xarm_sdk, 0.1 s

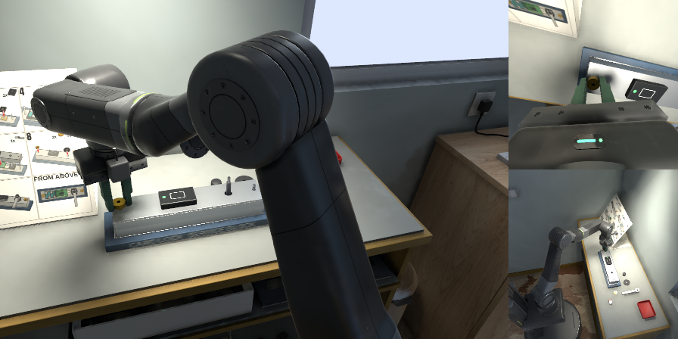R 563 288 91, 0 0 -100, 30 -95 0, 23. Base. Camera -51 255 587, 76 -29 -58, -31 -95 7
arm.set_servo_cartesian([563.1, 288.1, 90.7, 179.9, -0.1, 17.6])
arm.set_gripper_position(178)
base.move(0.0, 0.0, 0.0)

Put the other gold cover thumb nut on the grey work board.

arm.set_servo_cartesian([562.8, 288.3, 90.8, 179.9, 0.0, 46.1])
arm.set_gripper_position(0)
base.move(0.0, 0.2, 0.0)
